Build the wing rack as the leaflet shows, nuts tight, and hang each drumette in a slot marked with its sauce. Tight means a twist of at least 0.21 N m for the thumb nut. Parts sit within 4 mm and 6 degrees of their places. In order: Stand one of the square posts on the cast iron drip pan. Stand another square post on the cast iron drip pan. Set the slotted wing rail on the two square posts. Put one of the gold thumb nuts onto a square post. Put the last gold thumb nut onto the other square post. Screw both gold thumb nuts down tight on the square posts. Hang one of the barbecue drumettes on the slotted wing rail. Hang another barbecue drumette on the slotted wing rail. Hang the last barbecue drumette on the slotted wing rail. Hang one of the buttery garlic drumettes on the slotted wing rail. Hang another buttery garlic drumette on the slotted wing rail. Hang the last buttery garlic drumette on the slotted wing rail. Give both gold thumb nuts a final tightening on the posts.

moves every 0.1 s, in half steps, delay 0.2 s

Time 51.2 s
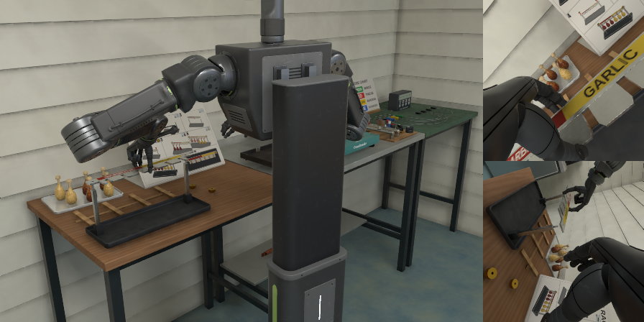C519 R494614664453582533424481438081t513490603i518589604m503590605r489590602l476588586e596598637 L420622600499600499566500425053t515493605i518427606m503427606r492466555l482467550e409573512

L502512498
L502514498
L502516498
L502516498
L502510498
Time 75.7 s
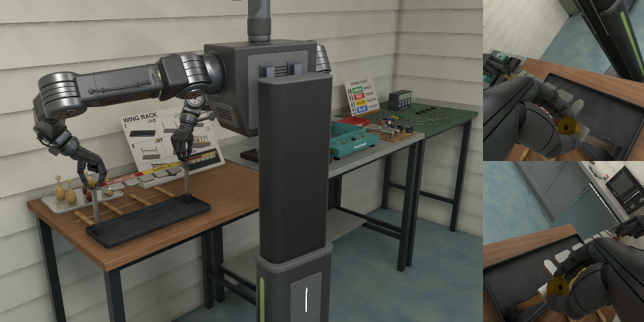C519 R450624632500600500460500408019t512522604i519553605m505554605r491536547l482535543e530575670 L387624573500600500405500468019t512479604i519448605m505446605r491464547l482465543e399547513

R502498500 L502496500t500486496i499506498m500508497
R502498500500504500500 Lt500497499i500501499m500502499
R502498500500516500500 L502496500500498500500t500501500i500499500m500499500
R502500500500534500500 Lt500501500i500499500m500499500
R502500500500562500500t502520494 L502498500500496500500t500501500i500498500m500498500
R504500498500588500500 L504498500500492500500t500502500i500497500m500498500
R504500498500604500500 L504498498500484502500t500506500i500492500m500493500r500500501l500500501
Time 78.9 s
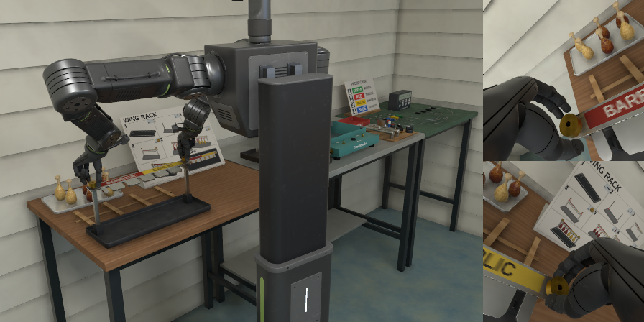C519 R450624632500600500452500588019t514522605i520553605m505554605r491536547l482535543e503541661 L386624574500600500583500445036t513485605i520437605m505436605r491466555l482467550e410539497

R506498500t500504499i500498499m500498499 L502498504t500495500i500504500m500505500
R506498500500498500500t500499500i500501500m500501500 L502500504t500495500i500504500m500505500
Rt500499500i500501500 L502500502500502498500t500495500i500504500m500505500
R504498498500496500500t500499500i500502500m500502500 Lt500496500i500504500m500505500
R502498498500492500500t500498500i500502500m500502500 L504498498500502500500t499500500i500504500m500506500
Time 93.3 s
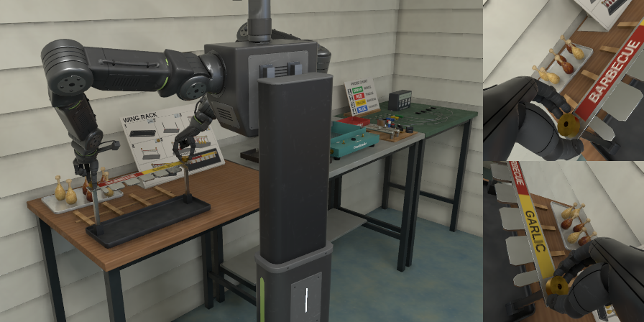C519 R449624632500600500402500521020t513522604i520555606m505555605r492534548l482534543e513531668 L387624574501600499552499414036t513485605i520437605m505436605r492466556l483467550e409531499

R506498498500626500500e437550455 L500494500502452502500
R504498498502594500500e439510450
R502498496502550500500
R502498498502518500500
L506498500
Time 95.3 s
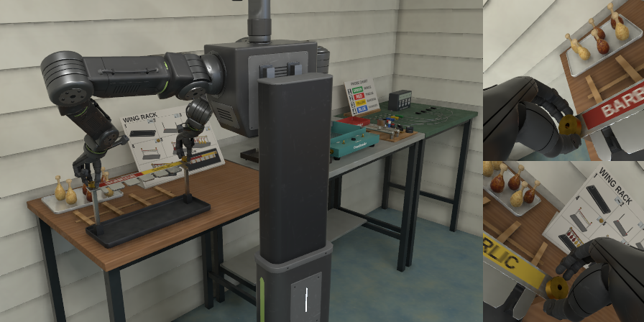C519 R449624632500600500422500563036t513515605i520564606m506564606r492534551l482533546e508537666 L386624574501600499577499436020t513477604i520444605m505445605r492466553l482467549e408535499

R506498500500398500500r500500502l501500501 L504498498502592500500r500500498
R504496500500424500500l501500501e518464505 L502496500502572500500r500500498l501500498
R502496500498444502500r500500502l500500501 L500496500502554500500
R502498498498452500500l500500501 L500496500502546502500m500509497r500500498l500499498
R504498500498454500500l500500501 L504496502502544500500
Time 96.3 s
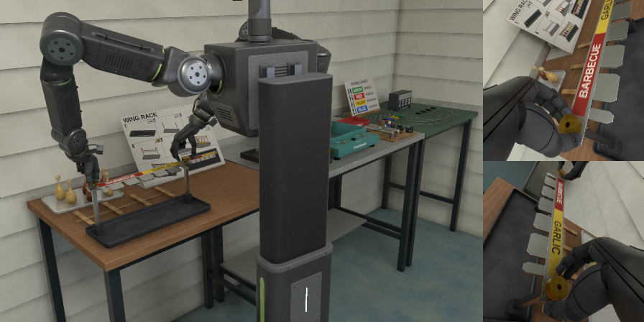C519 R449624632500600501412500453037t512515605i520564606m506564606r492534555l482533550e511523665 L386624574499600500485500401020t514477604i519445605m506446605r492466548l482465543e399513528

R510502503502414496500 L506498496498634498500r499499499
L506498496498626498500
L504496496498586500500
R506498498500498500500 L504496496498542500500
hold
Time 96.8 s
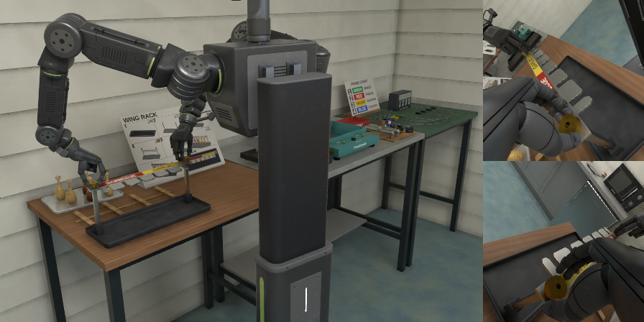C519 R450624632500600500460500408036t512515605i520564606m506563605r492534555l482533550e508527663 L387624575500600500409501458020t514477604i519445605m506446605r491464547l482465543e395516550

R502498498
hold
hold
hold
hold
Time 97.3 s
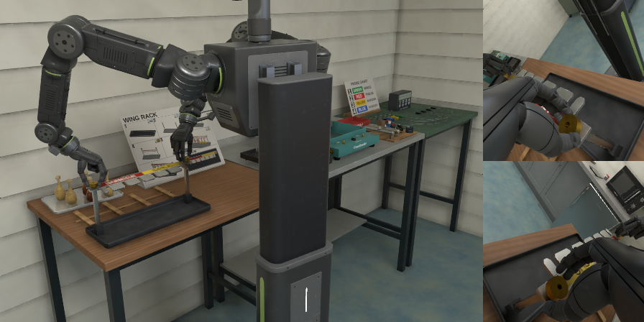C519 R450624632500600500461500408036t512515605i520564606m506563605r492534555l482533550e508527663 L387624574500600500405500468020t513477604i519445605m506446605r491464547l482465543e395516551

L504494498
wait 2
Rt500503500i500496500m500497500 Lt500484495i499509497m499507497
R504500498t500506500i500494500m500494500e502510504 Lt500495499i500503499m500502499
R504500498500502500500i500493500e504512506 L504494500500498500500t500501500i500499500m500499500
Rt500505500i500493500m500494500e507512509 Lt500501500i500499500
R502498498t500505500i500493500m500494500 L504496500500496500500t500501500i500498500m500498500
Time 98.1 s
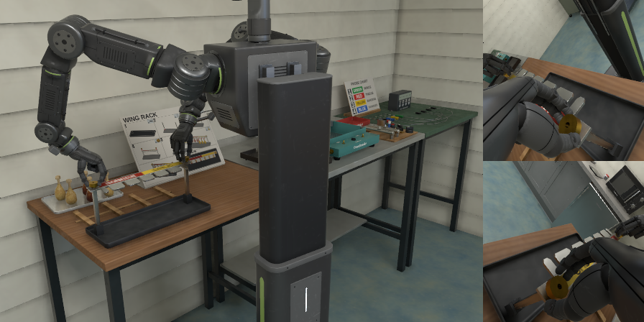C519 R450624632500600500460500408028t512518605i520559606m506559606r492534555l482533550e508527664 L387624574500600500405500468021t513478604i520444605m505445605r491464547l482465543e395516551

R502498498500502500500t500501500m500494500 L504498498500492500500t500502500i500498500m500498500
R502498498500504500500t501506499i500496499m499498499 L502498498500484500500t500505500i500495500m500494500r500500501l500500501
R504498498500506502500t502515496i499493497m499496497r500500498l500501498 L502498498500470502500t500506500i500495500m500494500r500502503e501498486
R504500500500516502500t502523493i498491496m499493496l501500498 L502498500500434502500t500504500i500496500m500495500r500501505l500502504
R504498500500530500500t503523492i498489496m500491496r500500497l501500498 L504498500500400502500r500501503l500501503
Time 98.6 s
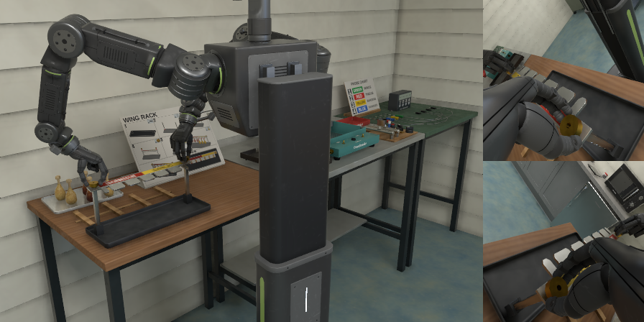C519 R450624632500600500458500409021t512521605i520554606m505554605r492534555l482533550e509528665 L387623574501600499409500458033t513484605i520438605m505439605r491465548l482465543e395515549

R504498500500566500500t503522493i498487496m500490496l501500498 L504496500502376500500r500500502l501501504
R504498498500596500500r500500498 L502498498502372500500r500500502l501501503
R504498500500602500500r500500498l500500498 L504498496500388500500
R504498502500592500500t504522493r500500498l500500498 L504498496500408500500r500500502
R504498502500580502500 L502498498500420500500r500500502l500500501
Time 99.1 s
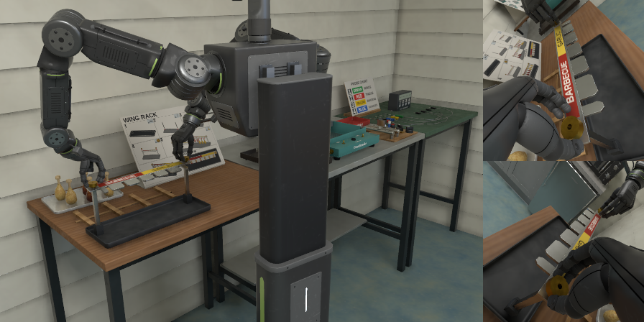C519 R450624632500600500418500442019t511522604i520554606m505554605r492534551l483533546e511523665 L386623574500600500474500404036t513485605i520437605m505436605r491466553l482467549e399513528

R504498502500570502500t505522493r500500498l500501498 L502498498500430500500l500500501
R504498500500560500500e496506500 L506500498500442500500r500500502
R504498498502550500500e500516506 L508500501498452500500r500500501
R504498498502546500500m500491497r499501499l500501499e503524510 L508500505500456500500
R504498500500544500500e505532512 L506498504500456502500
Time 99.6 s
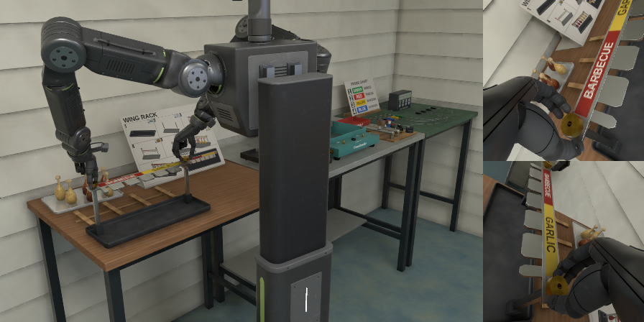C519 R450624632500600500400500493019t512522605i521554606m505554605r492534549l482534544e511523665 L386623574501600499527499404036t513486605i520437605m505436605r491466555l482467550e406523505

R504498500500544500500e507536515 L504498504500456502500e512536475
R502498500500562500500e511562521 L502498502500440502500
R502498500500592500500r500501499e503594516 L502498500500410502500
R504498500500616500500 L500496500502408502500
R506498498500628500500e443560462 L500494500502440502500
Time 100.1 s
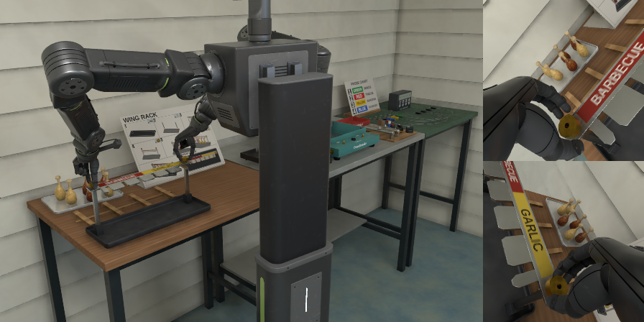C519 R449624633500600500405500530019t512522605i521554606m506554605r491535548l482535543e513535669 L387624574501600499560498420036t513486605i520437605m505436605r491466555l482467550e409533498

R504498498502608500500e434514447
R502498496502564500500
hold
hold
L506496502500500502500
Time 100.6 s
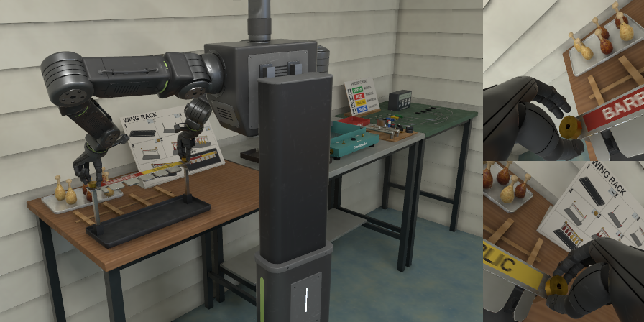C519 R450624632500600500451500587019t512522605i521554606m506554605r491536547l482535543e504542662 L386624574501600500584499445036t513486605i520437605m505436605r491466555l482467550e408536499

hold
hold
hold
hold
hold
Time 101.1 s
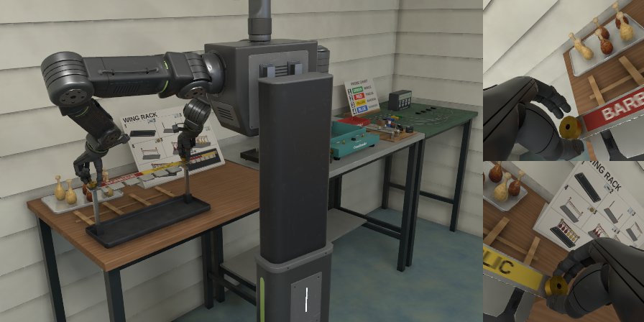C519 R450624633500600500452500588019t513522605i521554606m506554605r491536547l482535543e504542662 L386623574500600500584500445036t513486605i520437605m505436605r491466555l482467550e408536499

L504500500
L504502500
hold
hold
hold
Rt503517495i498490497m499493497 Lt500497500i500503500m500503500
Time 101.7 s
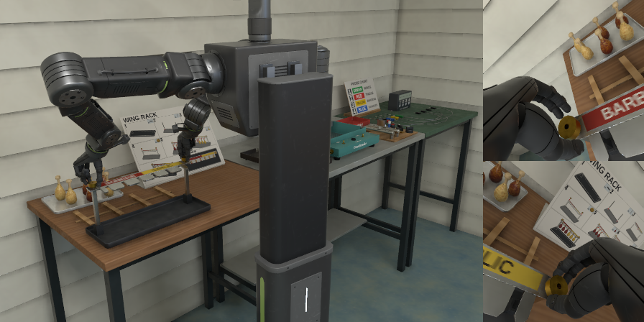C519 R450624633500600500452500588019t513522605i521554606m506554605r491536547l482535543e504542662 L386624574500600500584500445036t513486605i520437605m505436605r491466555l482467550e407536500

Rt501506499i499497499m500498499 L502498498t500495500i500505500m500505500
R504498500500498500500t500499500i500501500m500501500 L502498498500502500500t500495500i500505500m500505500
Rt500499500i500501500 Lt499495500i500505500m500505500
R502498500500496500500t500499500i500502500m500502500 Lt499496500i500505500m500505500
R502498498500494500500t500498500i500502500m500502500 L504498498500502500500t500495500i500506500m500505500
R502498498500484500500t500495500i500506500m500506500r500500501l500500501 L504498498500504500500t500500499i500506500m500501500
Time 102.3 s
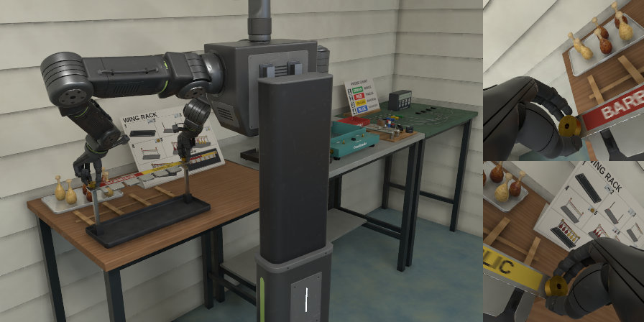C519 R450624633500600500451500587023t513520605i521556606m506555605r491536547l482535543e504541662 L386624574500600500583500444024t513480605i520443605m505443605r491466555l482467550e407536499

R504498498500470500500t500494500i500507500m500507500r500498503l500499503 L502498500500506500500t500495499i500502499m500502499
R504500500500434502500t500496500r500499505e529472522 L502498500500514500500t501486496i499504498m500506497r500500498l500500499
R502500500500400502500t500499500r500499503l501499504 L504498500500530500500t502479494i499507497m499509496l501500498
R504498500500376500500r500500502e556450536 L506500500498566500500i499508497r500500497
R506496498500372500500r500500502l500499503e546448525 L508500499498596498500l501499498
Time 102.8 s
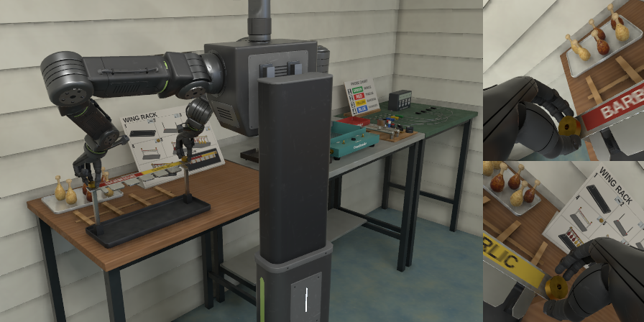C519 R449624633500600500429500570037t512514605i521563606m506563605r492534551l482534546e508537666 L386624574500600500579500439020t513478604i520446605m506445605r491466554l482467549e408535499

R506496498500398500500l500499502 L504498498502592500500t500481494i498509497m500510496r500500498l501500498
R504496498498428500500r500500502 L500496498504570500500r500500498l500500498
R502498500498448500500r500500502 L498496500504550500500t500480493r500500498l500500498
R502498500498454500500 L500496500502544500500r500500498l500500498
R504498500500456502500 L504496502502542500500
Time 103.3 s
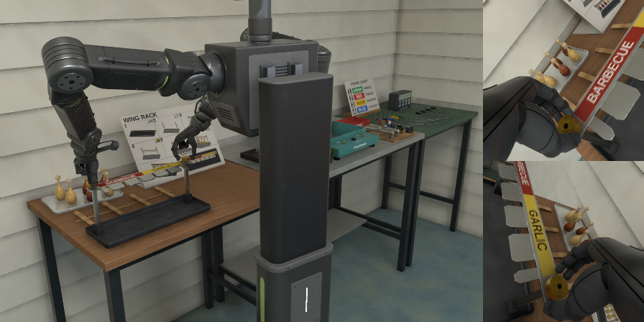C519 R450624632500600500400500495037t512514605i521564606m506563606r492534554l482532550e515528669 L387624574500600499528499404019t514477604i520446605m505445605r492466551l482467546e406525504

R504498500500456502500 L506496502500546500500t499481494i499510497r500499498l500499498
R504498498500434500500 L506496502500566500500
R502498498500406500500 L508498503500596500500
R502498496500382500500e458492467 L508498501500618498500
R504498498498374500500e469526484 L508498499498630498500r500499499l500499499
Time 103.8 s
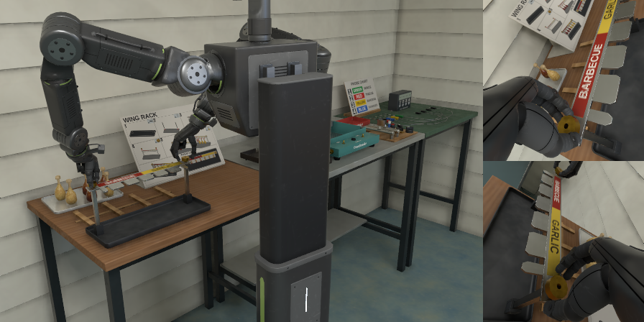C519 R450624632499600500414500449037t512514605i521564606m506563606r492534555l482532550e512523665 L386624575499600500482500402019t513477604i520447605m505445605r492466548l482466543e399513527

R510502505500402496500e480536495 L506498496498632498500
R510502507502446498500e488530499 L506498496498632498500
L506496496498600498500e492522558
L504496496500556500500
hold
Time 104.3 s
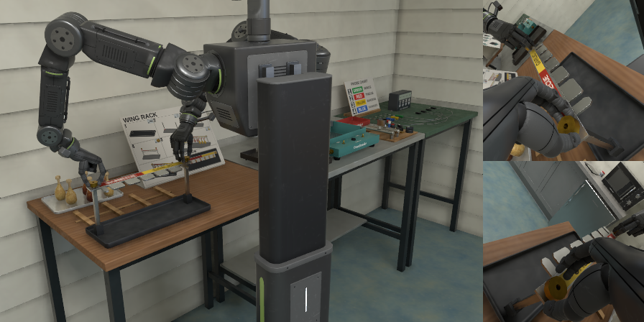C519 R450624633500600500461500408037t512514605i521564606m506563606r492534555l482532550e508527664 L387624575501600500408501460019t513477604i520447605m505445605r492465547l482465542e395515551

hold
hold
hold
hold
hold
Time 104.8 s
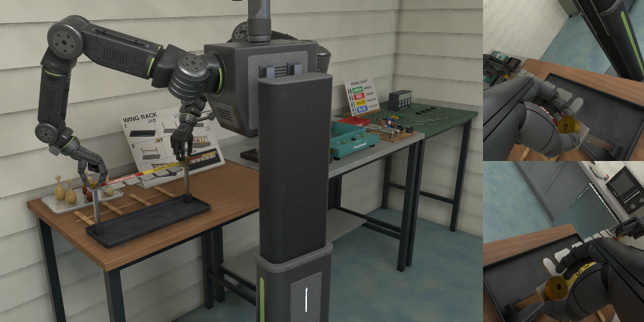C519 R450624632500600500461500408037t512514605i521564606m506563606r492534555l482532550e508527664 L387624574500600500405500468019t513477604i520447605m505445605r492465547l482465542e395516550

L502496500
hold
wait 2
R504500500t500505500i499494500m500496500 Lt499487496i499506498m500507497
Rt500506500i499492500m500494500 L504496498500498500500t500497500i500501500m500502500
R504500498500502500500t500506500i500492500e502510504 Lt500501500i500499500m500499500
